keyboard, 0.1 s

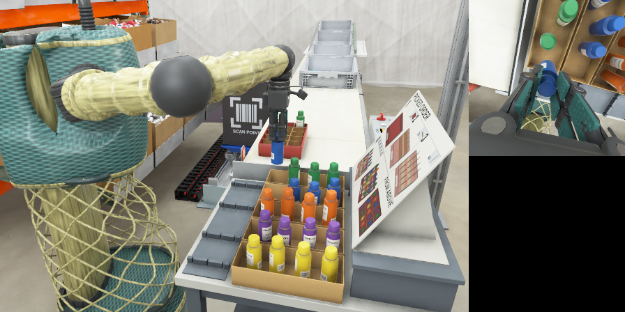R 129 419 1100, 0 100 0, -26 0 -96, 23. Base. Camera 631, -1 41 91, 100 2 0

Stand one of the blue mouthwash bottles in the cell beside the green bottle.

> d5 r1 w24 x23
